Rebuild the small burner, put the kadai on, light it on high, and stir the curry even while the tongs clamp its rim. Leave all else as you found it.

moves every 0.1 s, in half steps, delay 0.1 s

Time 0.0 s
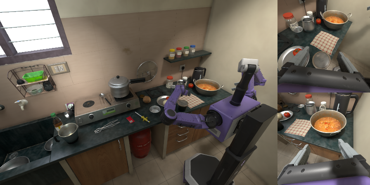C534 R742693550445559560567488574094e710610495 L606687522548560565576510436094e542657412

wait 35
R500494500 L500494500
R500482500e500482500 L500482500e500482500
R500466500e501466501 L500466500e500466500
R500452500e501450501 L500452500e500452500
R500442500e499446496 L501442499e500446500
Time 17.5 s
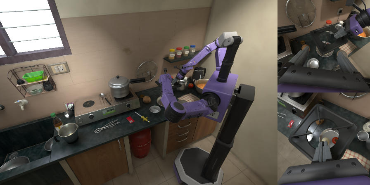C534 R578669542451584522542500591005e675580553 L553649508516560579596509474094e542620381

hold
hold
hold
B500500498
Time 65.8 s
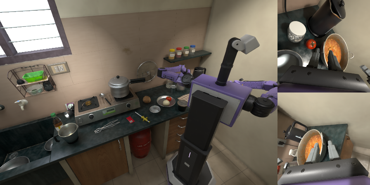C534 R733698563519554582571550450030e743632444 L654696623569566530570449451030e552645554

hold
hold
hold
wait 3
R503506509 L508508503
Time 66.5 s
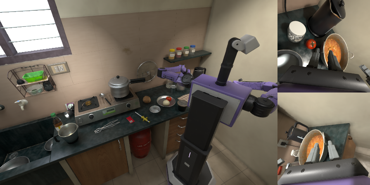C534 R732698564519553583570552451030e743634445 L654696623569566530570449451030e552645554

R508514523 L518518507
R514526545500498500500 L535534513500498500500
R519536562501496499500 L549546519
R521542572 L558554522500496500500
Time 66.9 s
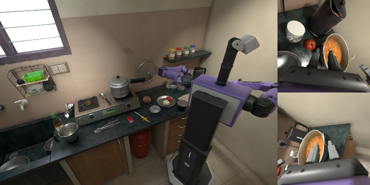C534 R733700567519553583570552451030e742636447 L657698624569566530570449451030e555642556

R521546572500496500500 L558554522501496499500
R518540564500498500500 L549548519
R512530550 L538538513
R507518533 L524524510
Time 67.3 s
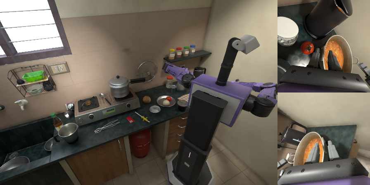C534 R737708580517553583571552453030e733643458 L667707627569566531571448452030e569635564

R504510521 L514514506
L508506503
hold
hold
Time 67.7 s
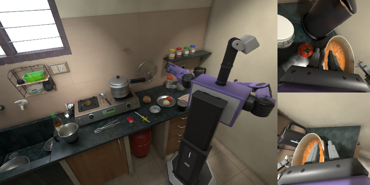C534 R738710585517553583571552453030e728646462 L670711629569565532571448452030e574636566

hold
R500500500500500500470 L499500499500500500470
hold
hold
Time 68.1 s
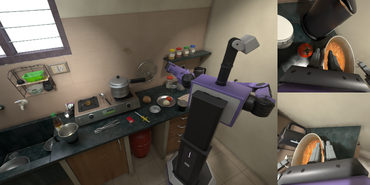C534 R738710585517553583572552453007e728646462 L671711629569565532571448452013e574636566

hold
hold
hold
R501502499
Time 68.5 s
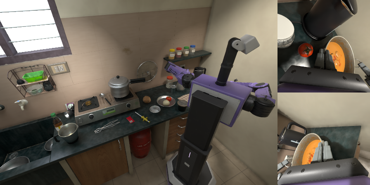C534 R738710585517553583571552453007e728646463 L670711629568566532572448453008e574636566

hold
hold
hold
hold
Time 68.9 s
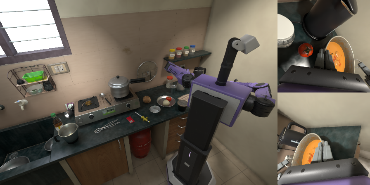C534 R738710585517553583571552453007e728646463 L670711629568566532572448453008e574636566

hold
R501498499 L501496499
R501494499 L501490499
R501484499 L501482499
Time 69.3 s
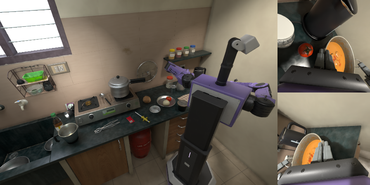C534 R738710585517553583571552453007e728646462 L670711629568566532572448453008e574636566

R501474496 L500470497
R499456493 L499454493
R497436486e516450487 L496436484e483490494
R493420476e520438480 L490416473e465482484
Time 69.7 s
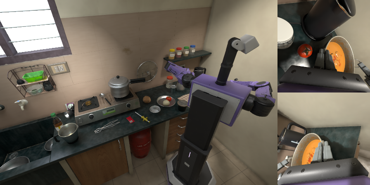C534 R738708585517554583571552452008e729643462 L671708630568566531572448453007e573634566

R490404467 L488408467e458486480
R490396465 L486400463e452494477
R490392462 L486400460e445512473
R489392460 L485396456e444530471
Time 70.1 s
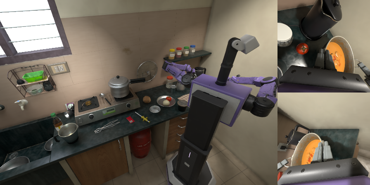C534 R737694580517554583571552452008e732632458 L669694625568566531572448453008e566632563

R488388456 L483392455e452540471
R486386455 L483390452e462544479
R488386453 L483390452
R489386455 L486392452
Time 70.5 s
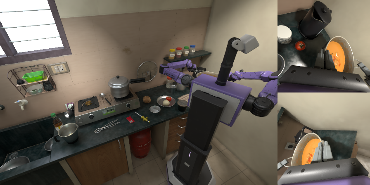C534 R734677574517554582571551452008e735618451 L667677618568566532572448453008e557637558

R492390455 L488394453
R499398456 L497402455
R509408458 L507414456
R520422461 L519426459
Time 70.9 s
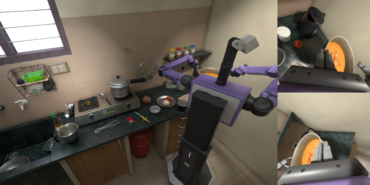C534 R733661567516554582571551452008e735606442 L666661611568566532572448453007e555642556

R527436465 L526438461
R531452469 L529454466
R531462475 L528468472e518470510
R527474482 L524480479501502499500
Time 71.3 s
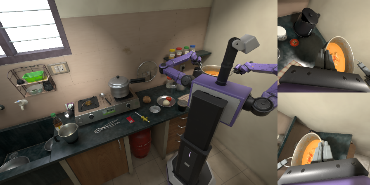C534 R738653561516554583571552452007e736601435 L671652606568566532572448453007e556635557

R521480487 L518486485
L509490489
hold
R499488493
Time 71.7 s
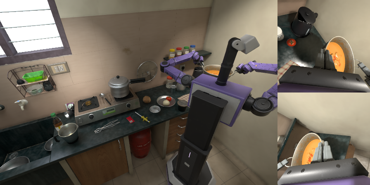C534 R742651560516554583571552453007e737601432 L675652605568566532572448453007e559632558

hold
hold
L497490491
hold
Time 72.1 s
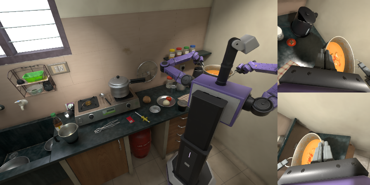C534 R742651560516554583571551453007e738601432 L674652604568566532572448453007e559632558

R497488491
R494486489
R494484489
hold
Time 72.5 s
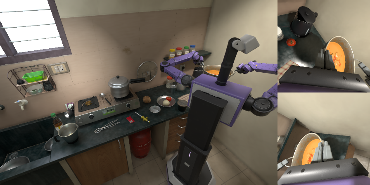C534 R742651560517554583571552452007e738601432 L675652604568566532572448453007e559631558

hold
hold
hold
hold
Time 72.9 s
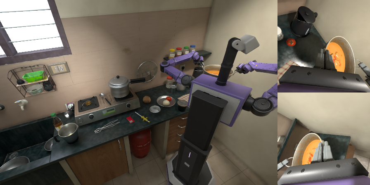C534 R742650559517553583571552452007e737601431 L675652604568566532571448453007e559631558

hold
R497490491503500497500 B499500499
B498500498
B497500498
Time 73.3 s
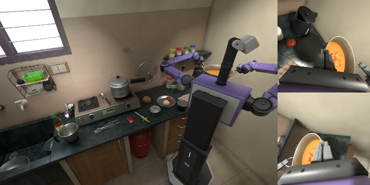C534 R742650559517553583571551452007e737601431 L675652604569566532571448453007e559631558

B497500498
B496500497
B496500496
R496490493 B495500496
